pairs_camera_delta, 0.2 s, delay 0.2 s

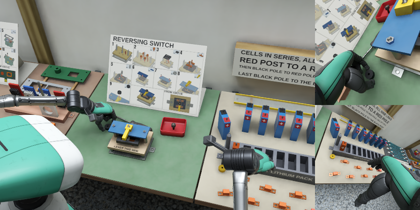R 262 206 1007, 5 72 69, 68 -53 50, 96, tips 15 -12 123, 21 106 124, 4 106 125, -13 107 122, -28 104 102. L -207 87 1458, 6 73 68, -78 46 -42, 18, tips 15 -23 124, 15 -70 126, 6 -43 74, -10 -40 66, -21 -39 59. Base. Camera 1926, -5 -72 -69

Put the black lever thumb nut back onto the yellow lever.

R: position x=+0 y=+0 z=+0 | L: position x=+0 y=+0 z=+0 grip=-7 thumb thumb_x=+0 thumb_y=-3 thumb_z=+0 index index_x=+0 index_y=+6 index_z=-1 middle middle_x=+0 middle_y=+0 middle_z=+0 ring ring_x=+0 ring_y=+0 ring_z=-1 little little_x=+0 little_y=+0 little_z=-1 | base forward=+0 left=+0 turn_left=+0.0
